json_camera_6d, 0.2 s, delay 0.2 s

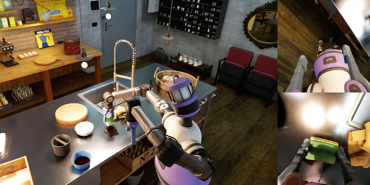R -244 217 1833, -5 86 52, 68 -35 65, 73. L -44 242 1257, -5 86 51, -29 -50 82, 100. Camera 1190, 5 -86 -51
{"right": {"position": [-0.244, 0.217, 1.833], "rotation": [-0.732, -0.385, 0.563, 0.680, -0.347, 0.646], "gripper": 0.073}, "left": {"position": [-0.044, 0.242, 1.257], "rotation": [-0.957, 0.103, -0.273, -0.286, -0.502, 0.816], "gripper": 0.100}}

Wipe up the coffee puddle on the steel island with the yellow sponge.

{"right": {"position": [-0.244, 0.253, 1.816], "rotation": [-0.733, -0.381, 0.564, 0.678, -0.344, 0.649], "gripper": 0.073}, "left": {"position": [-0.044, 0.242, 1.257], "rotation": [-0.957, 0.102, -0.273, -0.286, -0.502, 0.816], "gripper": 0.100}}
